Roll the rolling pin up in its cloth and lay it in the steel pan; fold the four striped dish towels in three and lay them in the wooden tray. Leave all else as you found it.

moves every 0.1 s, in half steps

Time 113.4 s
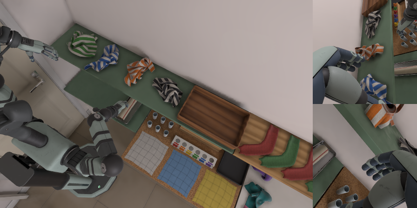C565 R463753355505600507552491585063t513501604i518577605m504577605r489578602e470695268 L389664375498600508401500483080t513510603i518411604m503410605r489410602e329679353

R497458496e500458500 L496458498e500458500
R496458498e499458502 L496456498e502458501
R498456499e499458502 L496456498e504458502
R498456499e501458503 L496456498e503458504
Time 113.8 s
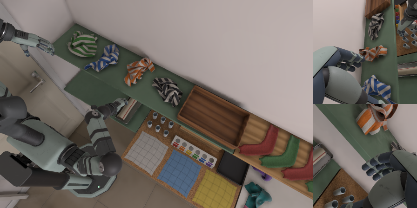C565 R463744355505600507552491585063t513501604i518577605m504577605r489578602e470686268 L388655375499600508401500483080t513510603i518411604m503410605r489410602e329670353

R498456499e501458503 L498458499e501458503
R498456499e501458503 L498458499e500458500
R498460499e501458503 L496460498e497458501
R496466498e503460504 L496466495e491458500
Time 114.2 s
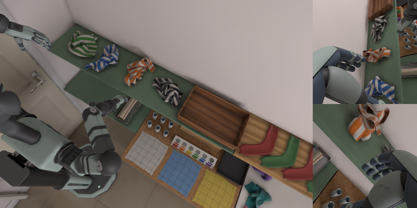C565 R463735355505600507552491585063t513501604i518577605m504577605r489578602e470677268 L388647375499600508401500483080t513510603i518411604m503410605r489410602e329661353

R496472498e504466505 L496474498e489462499
R496480498e503476504 L496480498e496474500
R498488499e502488501 L496488498e502488501
Le504496502
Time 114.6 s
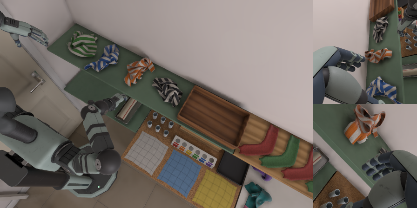C565 R463731355505600507552491585063t513501604i518577605m504577605r489578602e471672268 L388643375499600508401500483080t513510603i518411604m503410605r489410602e327655352

R499496497
hold
hold
hold
L498498499
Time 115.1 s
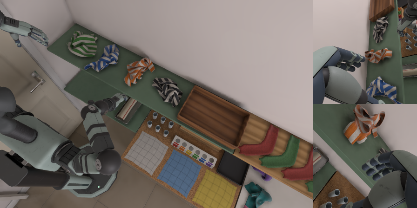C565 R463731355505600507552491585063t513501604i518577605m504577605r489578602e471672268 L388643375499600508401500483080t513510603i518411604m503410605r489410602e327655352

L501502503498504499500
L507512513496508500500e501504512
L514522525491514500500e497506519
L520534538488518498500e496510529
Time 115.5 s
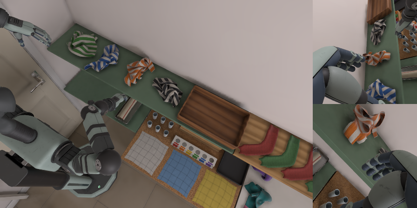C565 R463731354505600507552491585063t513501604i518577605m504577605r489578602e471672268 L390645378499600505401499489080t513510603i518411604m503410605r489410602e327655354

L525546547485522494500e494516537
L530560559484524491500e490520544
L531572569484524487500e490524549
L534586577485522485500e488528552
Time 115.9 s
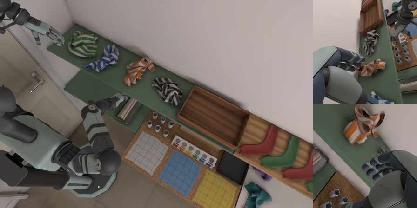C565 R463731355505600507552491585063t513501604i518577605m504577605r489578602e471672268 L396655388503600494400503504080t513510603i518411604m503410605r489410602e325659363

L531602582490518485500e488532552
L527618585494514486500e485534553
L518632585499510486500
L510642578504506488500
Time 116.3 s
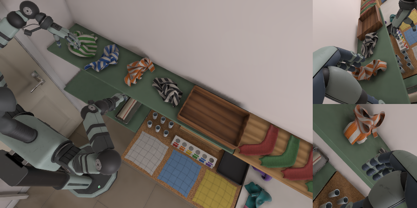C565 R463731355505600507552491585063t513501604i518577605m504577605r489578602e471672268 L404682407513598485403516516080t513510603i518411604m503410605r489410602e322666374

L499650570507504495500e484540546
L489650558509504500500e484540542
L480644546512504504500e485540537
L475634534513504505500e488534530
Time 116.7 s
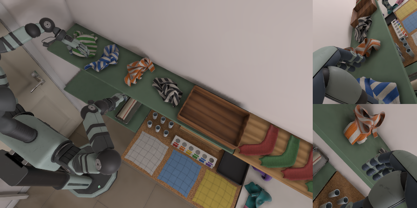C565 R463731355505600507552491585063t513501604i518577605m504577605r489578602e471672268 L403714421515598490403516520080t513510603i518411604m503410605r489410602e318675383

L473612520512506507500e489528524
L474592511511506508500e492524519
L477566506510504507500e497518514
L486540501504502505500e500512509
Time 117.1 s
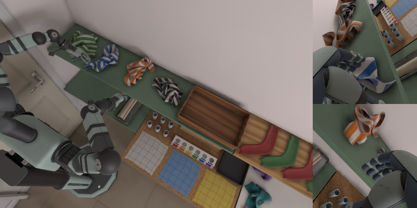C565 R463731355505600507552491585063t513501604i518577605m504577605r489578602e471672268 L397734425510600497403510524080t513510603i518411604m503410605r489410602e315680387

L494514499e503506506
hold
hold
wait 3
L497496496
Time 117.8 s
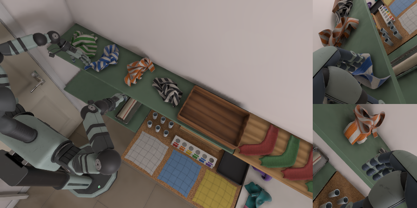C565 R463731355505600507552491585063t513501604i518577605m504577605r489578602e471672268 L397736425509600497403509524080t513510603i518411604m503410605r489410602e315680387

hold
hold
hold
L502502496503504504500t500498501i500502501m500503500r500503500
L506506497503506506500t500494501i500506501m500506500r500506500
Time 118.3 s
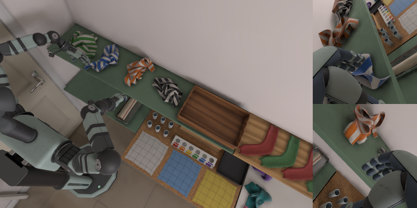C565 R463731355505600507552491585063t513501604i518577605m504577605r489578602e471672268 L396736425508600498404508525080t513510603i518411604m503411605r489411602e316680387

L508510498502506505500t500491501i500509501m500509500r500509500
L506510497502506505500t500490500i500510500m500510500r500510500
L505508496503506506500t500489500i500510500m500511500r500511500
L506506494503508506500t500489500i500510500m500511500r500511500
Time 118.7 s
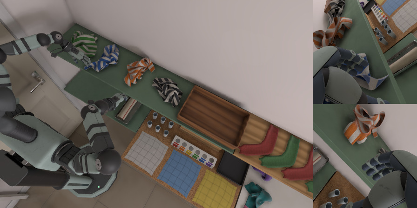C565 R463731355505600507552491585063t513501604i518577605m504577605r489578602e471672268 L398738425503600499405503530062t513498604i518424605m503423605r490423602e320679387

L507508495502506505500t500489500i500511500m500511500r500511500
L506510497502506505500t500493500i500503500m500501500r500505500
L504510497t501479497i500510499m500505499r500505500
R498498499 L502510496t500499500i500502500m500503500r500502500
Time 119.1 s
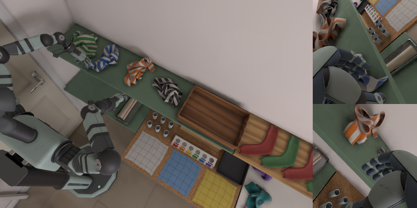C565 R463731355505600507552491585063t513501604i518577605m504577605r489578602e471672268 L399740425500600501406499534040t513485604i518433605m503431605r490432602e324679388

L502510496t500496500i500504500m500503500r500503500
L501508498t499507501i500498500m500501500r500501500
L501508498m500501500
L502510496
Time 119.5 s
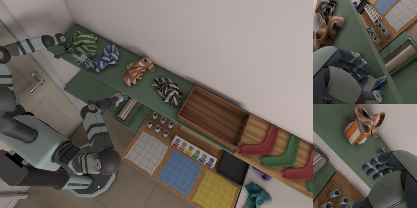C565 R463731355505600507552491585063t513501604i518577605m504577605r489578602e471672268 L400743425500600500406500534038t513485604i518435605m504434605r490435602e324680388

L502510496t500502500
L502510496
hold
L499502497
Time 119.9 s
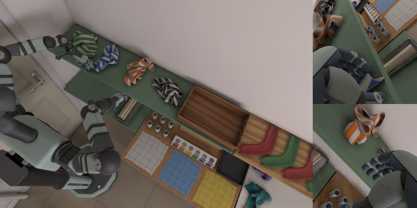C565 R463731355505600507552491585063t513501604i518577605m504577605r489578602e471672268 L401745424500600500406500534039t512487605i518435605m504435605r490435602e324680389

hold
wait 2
L499502497
L499508497
L499510497
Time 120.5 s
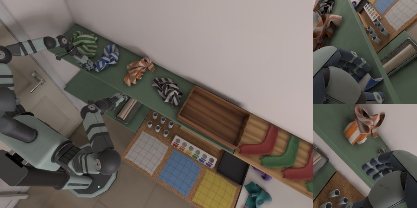C565 R463731355505600507552491585063t513501604i518577605m504577605r489578602e471672268 L401746424500600500406500534039t512487604i518435605m504435605r490435602e325681389

L498510499
L496510498
L496510498r500499500
L499498497
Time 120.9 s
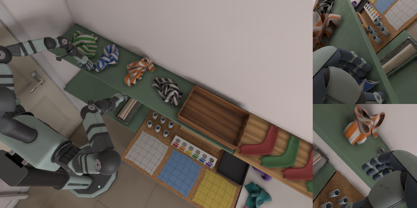C565 R463731355505600507552491585063t513501604i518577605m504577605r489578602e471672268 L401747424500600501406500534039t512487604i517434605m504435605r490435602e324681390

L498498499
hold
Lr500499500
hold
hold
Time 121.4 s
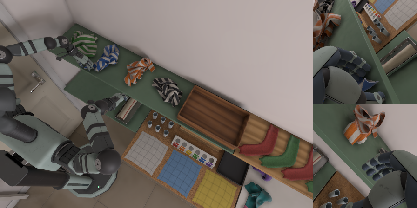C565 R463731355505600507552491585063t513501604i518577605m504577605r489578602e471672268 L401747425500600500406500534039t512487604i518434605m504435605r490434602e325681389

Lt500498500i500501500m500501500r500501500
Lt500495500i500505500m500505500r500505500
L499500497
Lt500495500i500504500m500505500r500505500
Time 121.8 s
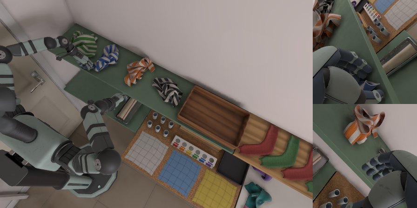C565 R463731355505600507552491585063t513501604i518577605m504577605r489578602e471672268 L401747425500600501406500534031t512483604i517439605m504439605r490438602e325681389

Lt500496500i500504500m500505500r500505500
Lt500496500i500504500m500505500
Lt500496500i500504500m500505500r500504500
L496500498t500496500i500504500m500505500r500504500
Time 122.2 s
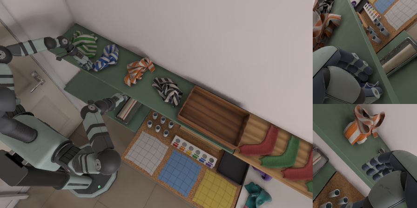C565 R463731355505600507552491585063t513501604i518577605m504577605r489578602e471672268 L401747424500600501406500534021t513478605i517443605m504445605r490443602e325681389

L496502498t500495500i500504500m500505500r500504500
Li500504500m500505500r500504500
L499502497t500495500i500504500m500505500r500504500
Lt500494500i500504500m500505500r500504500
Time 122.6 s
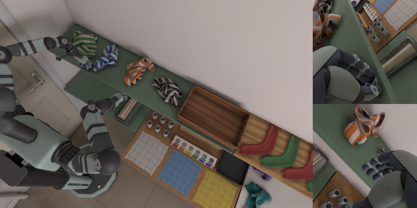C565 R463731355505600507552491585063t513501604i518577605m504577605r489578602e471672268 L400747424500600501406500534013t512475605i517448605m504451605r490447602e325681389

Lt500494500i500504500m500505500r500504500
Lt500493499i500505500m500505500r500504500
Lt500492499i500505500m500505500r500505500
Lt500493499i500505500m500505500r500505500
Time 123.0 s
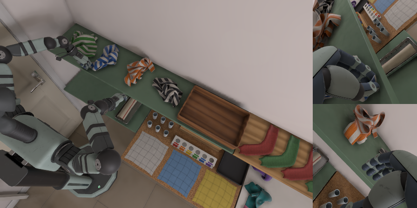C565 R463731355505600507552491585063t513501604i518577605m504577605r489578602e471672268 L401747424500600501406499534002t513469605i517454605m504456606r490452602e325681389

Lt500494500i500505500m500506500r500505500
Lt500494500i500505500r500505500
Lt500497499i500507498r500505500
Lt500493498i500504499r500506500
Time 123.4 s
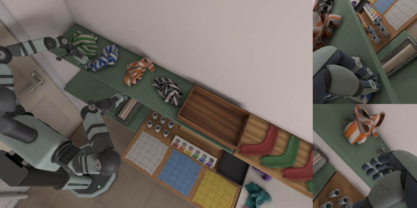C565 R463731354505600507552491585063t513501604i518577605m504577605r489578602e471672268 L401746424500600501406500534000t513471606i518458605m503459607r489458602e325681389

Lt501480493i499509496m501507496
L496504500t503468487i498513494m501510494
L496502500t504462481i498519491m501512493
Lm501513493
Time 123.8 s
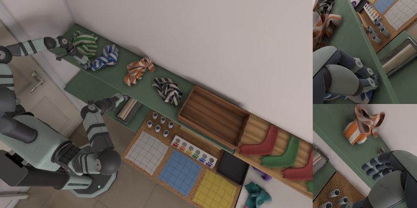C565 R463731355505600507552491585063t513501604i518577605m504577605r489578602e471672268 L401746424500600501406500534000t514465605i518459605m503458607r489461602e325681389

hold
L498504499
Li498518491
hold
hold
